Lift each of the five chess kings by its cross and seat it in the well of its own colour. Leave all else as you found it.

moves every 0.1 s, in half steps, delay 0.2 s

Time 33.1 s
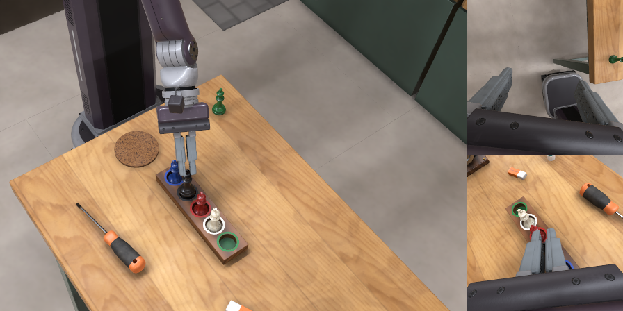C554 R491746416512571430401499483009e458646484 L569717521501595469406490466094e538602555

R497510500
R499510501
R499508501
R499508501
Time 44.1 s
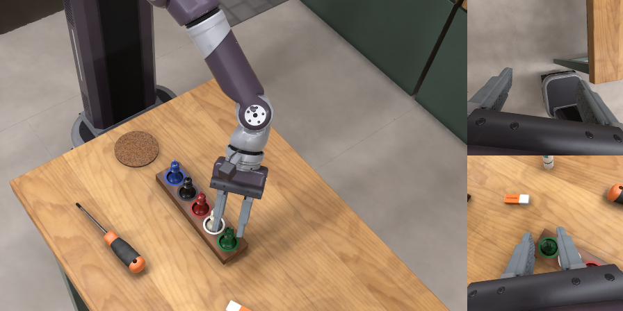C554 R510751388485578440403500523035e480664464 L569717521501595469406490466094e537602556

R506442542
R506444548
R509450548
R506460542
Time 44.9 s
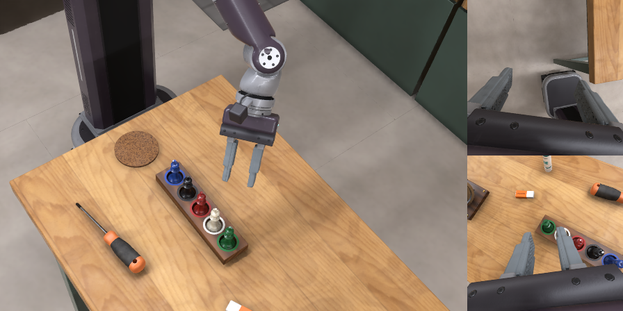C554 R514731403486578439403500523035e481641473 L569717521501595469406490466094e537602556

hold
hold
hold
hold
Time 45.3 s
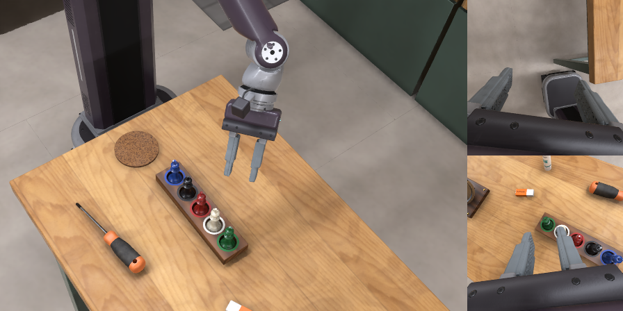C554 R514731405485578440403500523035e482641474 L569717521501595469406490466094e537602556

hold
hold
hold
hold
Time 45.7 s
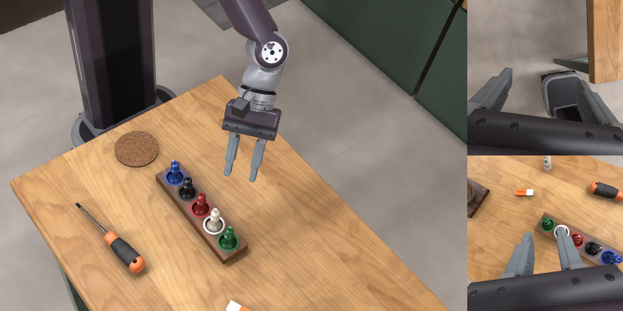C554 R514731405485578440403500523035e482641474 L569717521501595469406490466094e537602556

hold
hold
hold
hold
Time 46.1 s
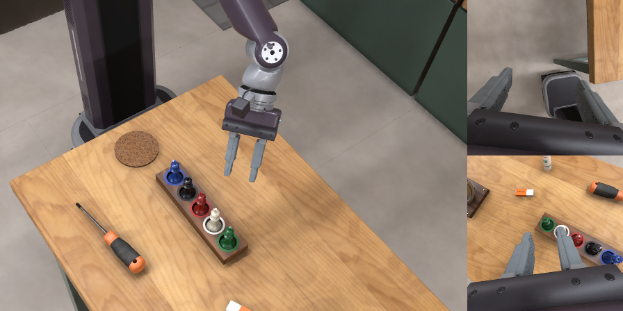C554 R514731405485578440403500523035e482641474 L569717521501595469406490466094e537602556

done
